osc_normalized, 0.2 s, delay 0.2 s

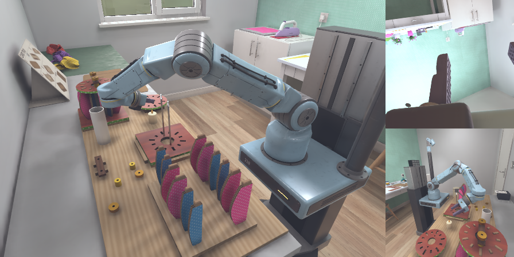R 445 -372 138, -77 -44 -47, 50 -87 0, 60. Base. Camera 677 475 540, -38 -76 -53, -89 45 0

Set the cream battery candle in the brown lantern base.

[0.002, 0.001, -0.026, 0.000, 0.000, 0.000, -0.66, 0.000, 0.000, 0.000]
